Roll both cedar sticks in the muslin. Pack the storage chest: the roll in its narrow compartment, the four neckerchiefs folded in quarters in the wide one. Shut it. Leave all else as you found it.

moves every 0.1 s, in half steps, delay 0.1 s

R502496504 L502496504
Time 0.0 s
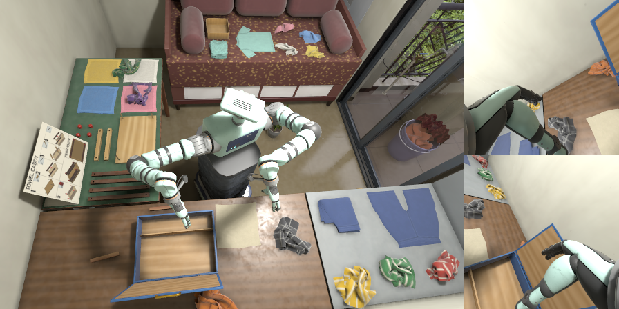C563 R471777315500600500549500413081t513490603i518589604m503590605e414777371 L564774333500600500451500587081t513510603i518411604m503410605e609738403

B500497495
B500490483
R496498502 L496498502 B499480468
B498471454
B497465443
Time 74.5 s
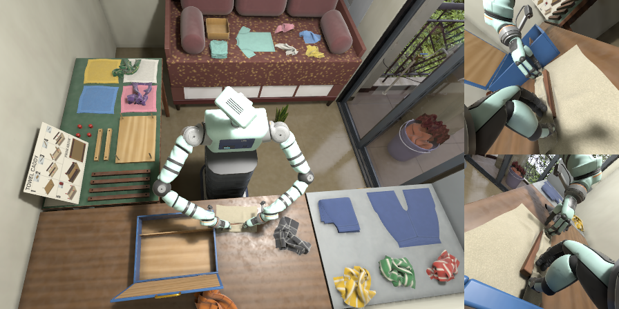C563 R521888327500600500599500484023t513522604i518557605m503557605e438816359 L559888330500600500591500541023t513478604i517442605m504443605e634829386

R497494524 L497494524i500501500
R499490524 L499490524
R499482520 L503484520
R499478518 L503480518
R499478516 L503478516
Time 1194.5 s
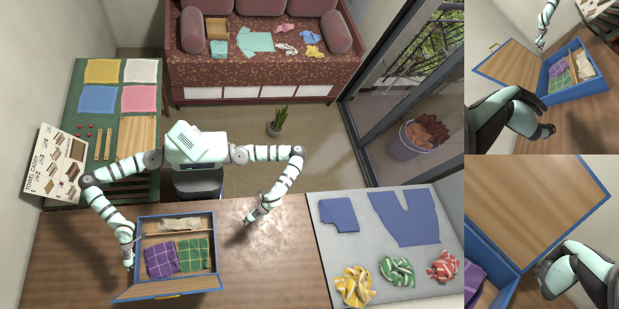C563 R410845268503595468508468406000t518537568i515540604m505536563e356797359 L550833324493600494576510564025t512480605i518442605m503442605e610787403

R502448502e504470500 L500448502e500470496
R500452500e506472500 L500452502e500474496
R500458500e506474500 L500460502e500474496
R500462502e504472502 L500462502e500474496
R500462502e506472500 L500462502e500474496
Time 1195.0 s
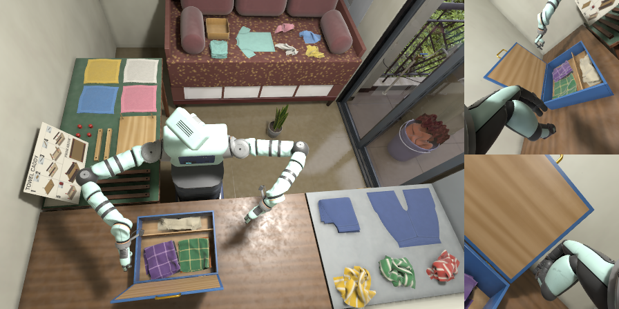C563 R410832268503595468509468406000t518537568i515540604m505536563e357788360 L550820324493600493576509564025t512480605i518442605m503442605e610778403

R500460502e506472500 L500460502e500472496
R500456502e506468502 L500456502e500468498
R500456504e506466502 L500456502e498468496
R500458502e506468500 L500458502e498470496
R500460502e506470500 L500458502e498472498
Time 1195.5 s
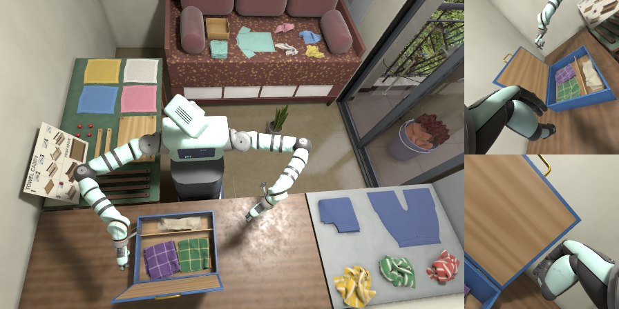C563 R410822268503595468508468406000t518537568i515540604m505536563e358781361 L550810324493600493576509564025t512480605i518442605m503442605e610771403

R500466502e504474500 L500466502e500476498
R500464502e506474500 L500464502e498474496
R500456502e506466500 L500456502e498466498
R500456502e506466500 L500458502e498466496
R500458502e506468500 L500458502e498468496
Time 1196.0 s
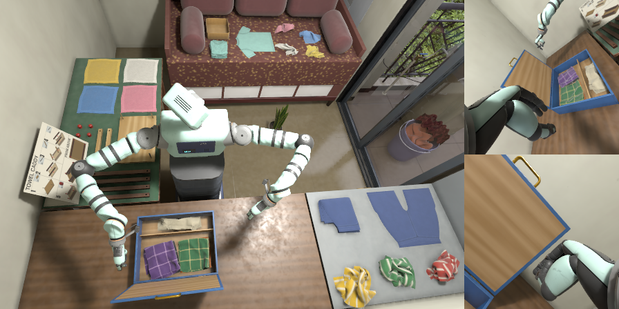C563 R410811268503595468509468406000t518537568i515540604m505536563e359770362 L550799324493600493576509564025t512480605i518442605m503442605e610760403

R500458502e506466500 L500456502e498466496
R500454502e506464500 L500454502e498464496
R500454502e506464500 L500456500e498462498
R500456502e506466500 L500456502500500500500e498462496
R500456502e506466498 L500454502e498464496
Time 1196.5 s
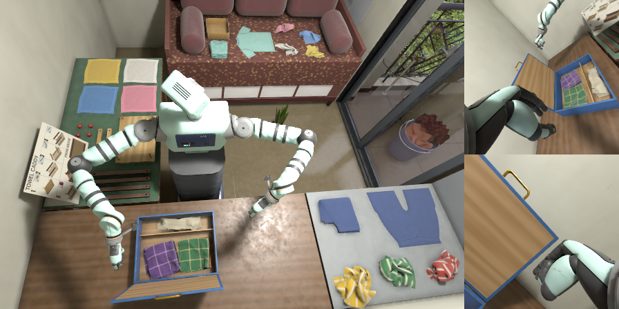C563 R410799268503595468509468406000t518537568i515540604m505536563e360760363 L551787324493600493576509564025t512480605i518442605m503442605e609750403

R500454502502500500500e504464498 L500454502e498464496
R500460502e504470498 L500460502e498468496
R500464502e504474500 L500462502e498470496
R500460502e504470500 L500460502502500500500e498466496
R500460502e504468500 L500460502e498466496
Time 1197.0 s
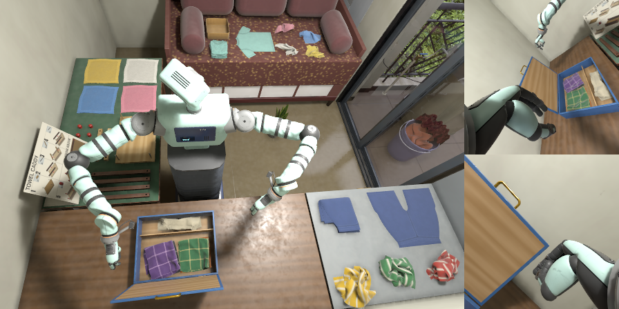C563 R410788268503595470508469405000t518537568i515540604m505536563e361751363 L551776324493600494576509564025t512480605i518442605m503442605e609740402

R500466502e502472500 L500466502e500468498
R500474502e502482500 L500474502e500478498
R500484502e502498500 L500484502
R500490502 L500492502
hold
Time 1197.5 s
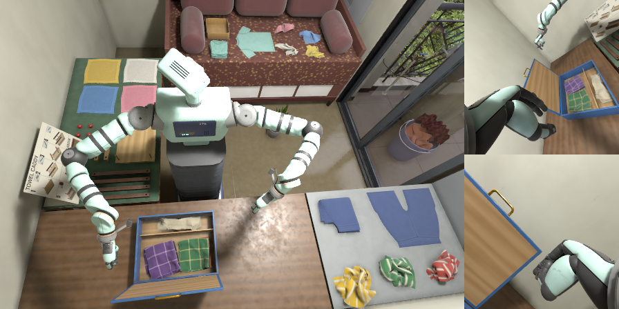C563 R410782268503595469509469405000t518537568i515540604m505536563e361747363 L551769324493600495576509564025t512480605i518442605m503442605e609735402

hold
hold
hold
hold
B499505500
B497516500
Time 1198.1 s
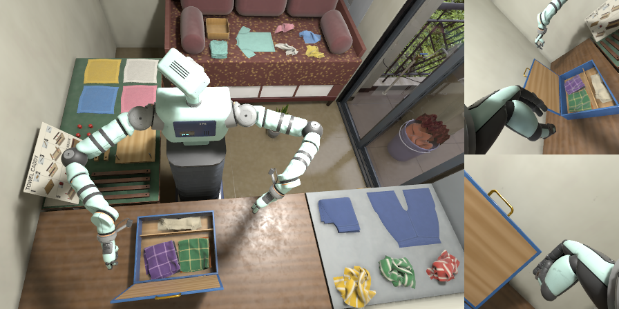C563 R410782268503595469508469405000t518537568i515540604m505536563e361747363 L551769324493600495576509564025t512480605i518442605m503442605e609735402

L506496504 B495528500
B493539500
B491549500
B490556500
B489560500
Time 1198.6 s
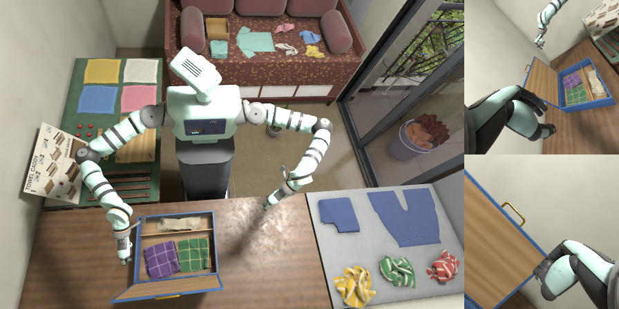C563 R426782273504595469508469405000t518537568i515540604m505536563e378747368 L566769328494600495576508564025t512480605i518442605m503442605e626735408

B489561500
B490558500
B491552500
B492544500
B494535500
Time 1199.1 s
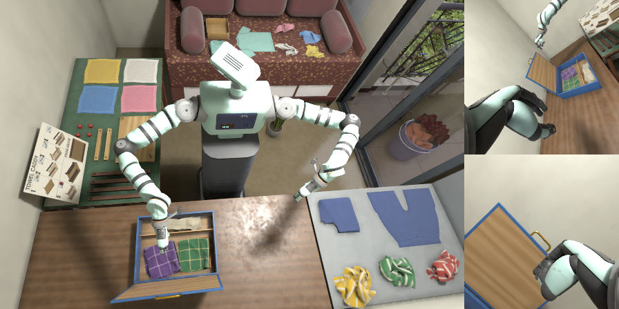C563 R462781283503595469509469405000t518537568i515540604m505536563e414747378 L602769338493600495576509564025t512480605i518442605m503442605e661735417

B496523500
B498510500
hold
hold
hold
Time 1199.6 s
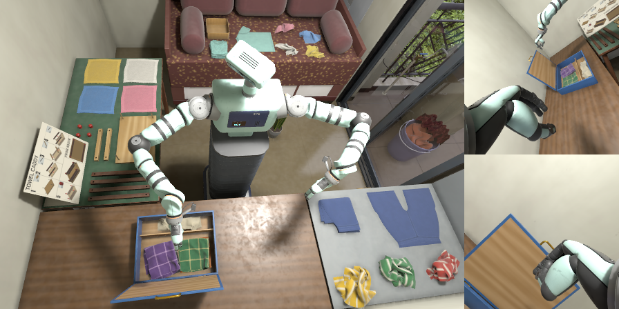C563 R469781285503595469509469405000t518537568i515540604m505536563e420747380 L610769341493600495576509564025t512480605i518442605m503442605e667735418

hold
hold
hold
hold
hold
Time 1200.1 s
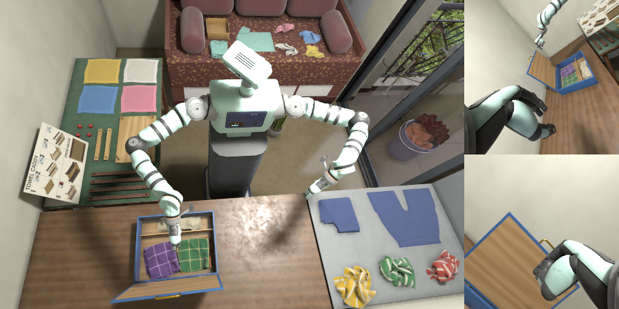C563 R468782285503595469508469405000t518537568i515540604m505536563e419747380 L609769340493600495576509564025t512480605i518442605m503442605e667735419

hold
hold
Rt499500505i499507502m500500502
Rt498494522i499522504m499503516
Rt496475535i500537502m498521535
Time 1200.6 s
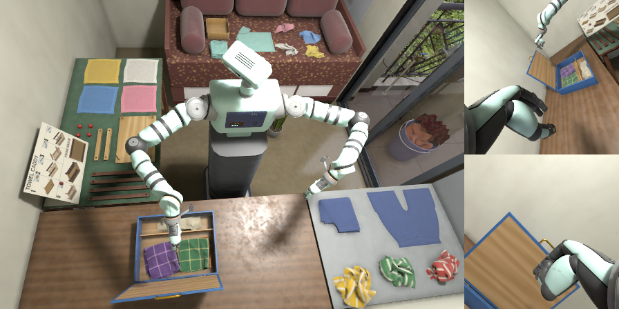C563 R468782285503595469508469405000t518537569i514541605m505536563e420747380 L609769340493600495576508564025t512480605i518442605m503442605e667735419

Rt496459530i503536499m498542538
Rt497459515i503528497m499548525
Rt499475502i504516497m500531508
Rt499488498m500517500
Ri501503499
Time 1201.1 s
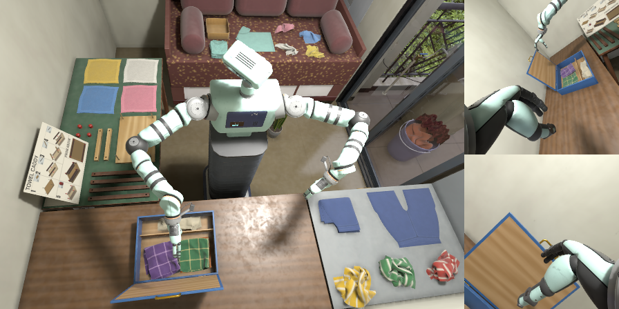C563 R468782285503595469508469405078t513494605i517586605m503583606e420747380 L609769340493600495576509564025t512480605i518442605m503442605e667735419

hold
hold
B507495500
B518487500
B525482499
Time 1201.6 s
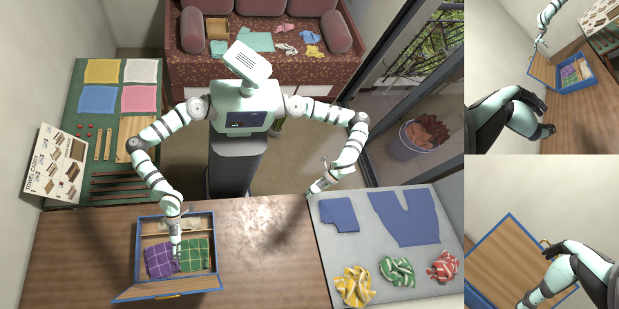C563 R468781285503595469509469405081t512490603i518589604m503589605e419747378 L609769340493600494576509564025t512480605i518442605m503442605e667735417

B524483499
B515489500
hold
hold
hold
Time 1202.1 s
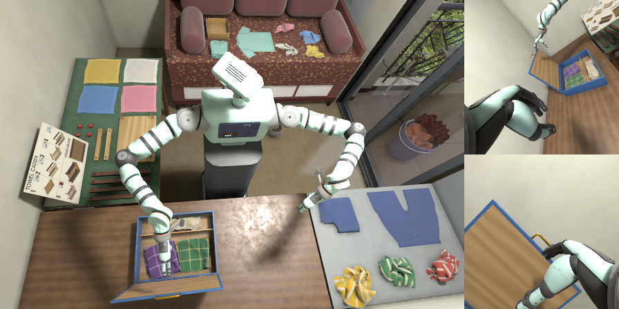C563 R459784270504596471508470405081t512490603i518589604m503589605e413747369 L600770325494600496576507564025t512480605i518442605m503442605e661735408

hold
hold
hold
hold
hold
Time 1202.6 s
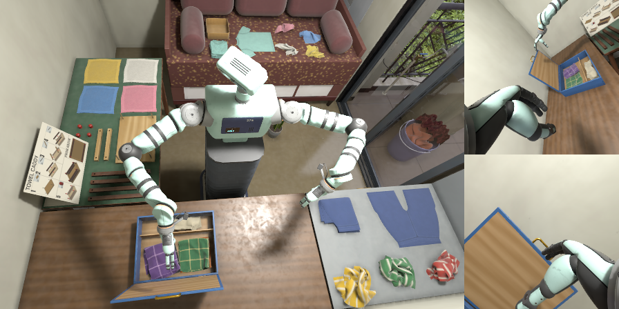C563 R463781275503595469508469405081t512490603i518589604m503589605e413747369 L603769330493600494576509564025t512480605i518442605m503442605e661735407

hold
R503490512i500498501m500499500 L503494514
R506488504498500500500t500505501i500490501m500494500
R505486490498500500500t500511501i500484501m500488500
R501484478496500500500t500513501m500488500
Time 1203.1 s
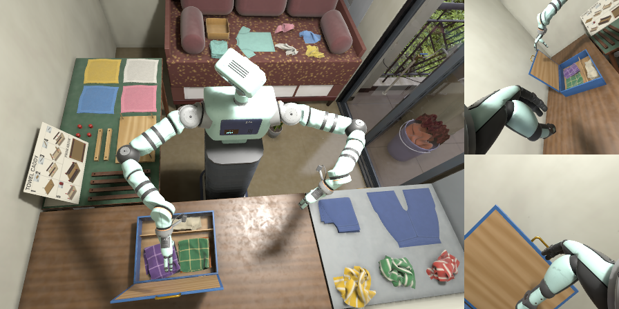C563 R462781274503595469508469405081t512491604i518586605m503588605e413747368 L602769330493600494576509564025t512480605i518442605m503442605e661735408

R502482470494500500500t500512500i500489500m500488500
R502480470494500500500t500511500i500495500m500488500
R501476474494500500500t500511500i500495500m500489500
R503474478494500500500t500505500i500495500m500495500
R503474478494500500500t500504500m500497500
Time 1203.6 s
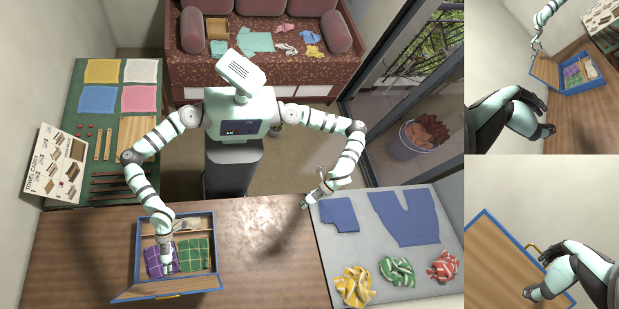C563 R463776265504593465508465407045t512511605i518569605m503567605e418747364 L602769329493600495576508564025t512480605i518442605m503442605e661735407

R503476476494500500500i500498500
R502480472494500500500t501507499i500496499m500496499
R500484470494500500500t500501500i500499500m500499500
R500486470494500500500
R498486470
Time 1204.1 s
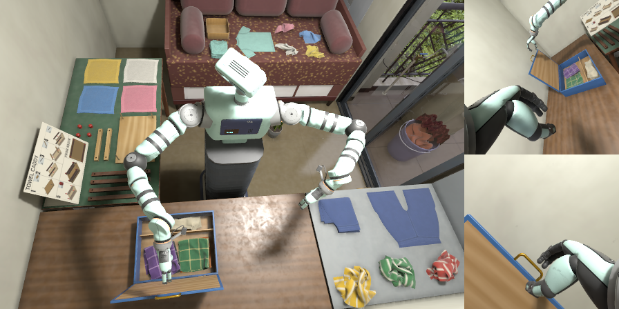C563 R463771258504592461508461409036t513516604i517564605m503564605e422747360 L602769329493600495576509564025t512480605i518442605m503442605e661735407

R500488470
R500490470
R498492470
R497494474
R497496480
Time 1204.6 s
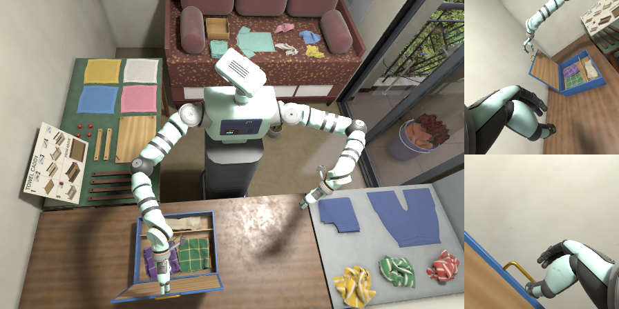C563 R463769248504591460508459409038t513514605i517565605m503565605e429746354 L602769329493600495576509564025t512480605i518442605m503442605e661735407

R497496488
R498496494
R498496498
hold
hold
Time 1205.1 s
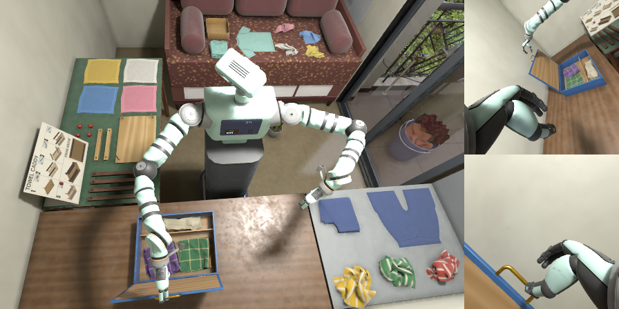C563 R462769244504591459508459409038t513514605i517565605m503565605e433746352 L602769329493600495576509564025t512480605i518442605m503442605e661735407

R500500500t500503500i500497500m500497500
R500506498502500502500t500502500i500499500m500499500
R500512494t501508499i500495499m500498499
R502516492504500500500t500503500i500497500m500497500
R500518492504502500500t500505499i500496500
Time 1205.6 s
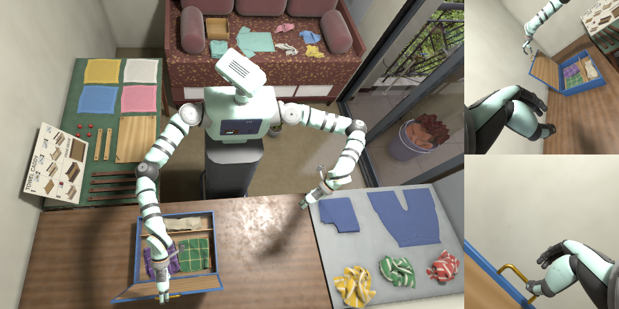C563 R463772242503592461509460409031t513518604i517561605m503562605e434747351 L602769329493600495576509564025t512480605i518442605m503442605e661735407

R500520494504502500500t499500500i500500501m500499500
R500520494504500500500t500503500i500498500m500499500
R502518494t500499500i501500500
R500518494
R500520494t500498500i500501500
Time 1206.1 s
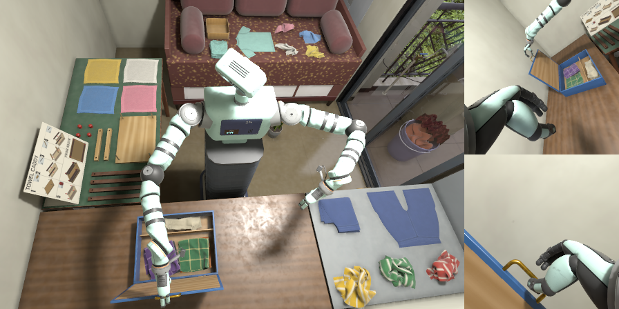C563 R463779240503593464509464407027t513520604i518559605m503560605e440749348 L602769329493600495576509564025t512480605i518442605m503442605e661735407

R498516494
R498512498
R500506500
R500502500
hold
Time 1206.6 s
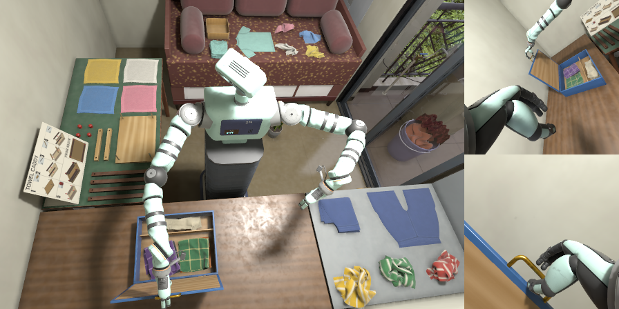C563 R463782238503593464508464407028t513519604i518560605m503560605e443750347 L602769329493600495576509564025t512480605i518442605m503442605e661735407

R500498504
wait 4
Rt500504500i500495500m500495500
hold
Ri500495500m500495500
Rt500503500i500495500m500495500
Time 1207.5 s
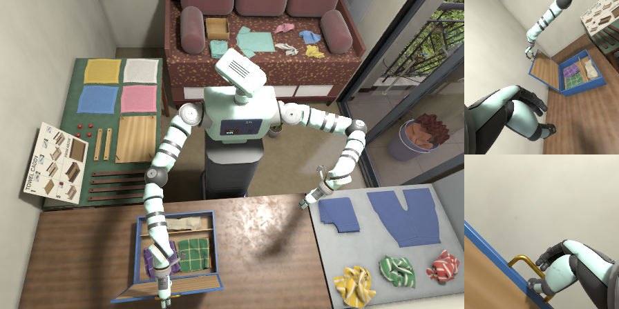C563 R463783238503593464508464407022t513521604i518557605m503556605e443750347 L602769329493600495576509564025t512480605i518442605m503442605e661735407

Rt500503500i500495500m500495500
Rt500503500i500495500m500495500
Rt500503500i500494500m500495500
Rt500503500i500494500m500495500
Rt500504500i500494500m500495500
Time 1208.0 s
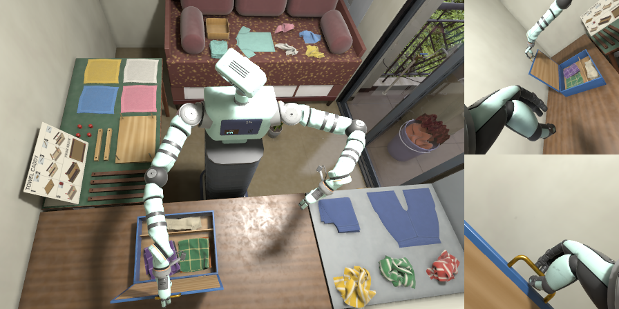C563 R463782238503593464508464407011t513525604i518549606m503549605e443750347 L602769329493600495576509564025t512480605i518442605m503442605e661735407

Ri500494500m500495500
Rt500504501m500496500
Rt500504500m500497500
Rt500502500i500497499m500499500
Rt500506498i499494498m500498499
